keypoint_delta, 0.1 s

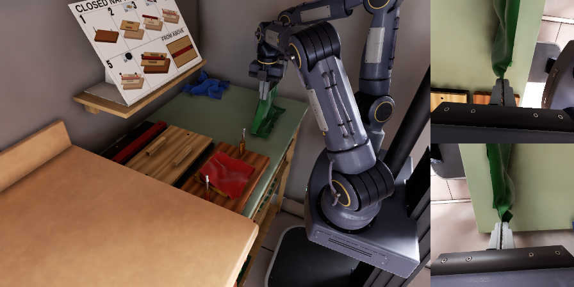R 289 499 1136, 5 100 6, -90 2 44, 2. L 184 499 936, 2 100 -1, 89 -2 -45, 2. Base. Camera 680, 1 61 79, 100 -1 0

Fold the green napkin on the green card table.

R480518511498501501506501497 L480520510497499501505499497
